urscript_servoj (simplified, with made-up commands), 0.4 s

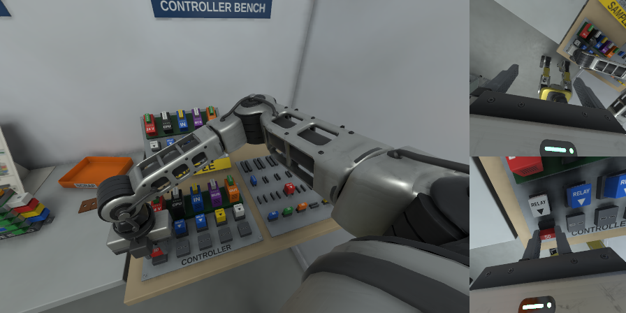R joints 86 14 -105 102 -97 75 107, 366 3 39, 0 0 -100, -31 -95 0, 28. L joints 158 30 -124 84 -36 105 -136, 363 174 472, 0 0 -100, 0 -100 0, 110. Torso joints 397. Base. Head -36 38. Camera 109 -51 477, 64 -46 -62, -58 -81 0
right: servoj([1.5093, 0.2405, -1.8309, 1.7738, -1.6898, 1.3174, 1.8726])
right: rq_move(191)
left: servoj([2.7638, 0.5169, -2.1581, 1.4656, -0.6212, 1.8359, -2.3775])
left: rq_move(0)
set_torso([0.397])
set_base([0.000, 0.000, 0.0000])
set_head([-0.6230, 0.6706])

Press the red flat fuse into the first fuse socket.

right: servoj([1.4919, 0.2359, -1.8433, 1.7607, -1.7052, 1.3039, 1.8696])
right: rq_move(255)
left: servoj([2.7610, 0.5155, -2.1586, 1.4600, -0.6220, 1.8378, -2.3806])
set_torso([0.396])
set_base([0.000, 0.000, 0.0002])
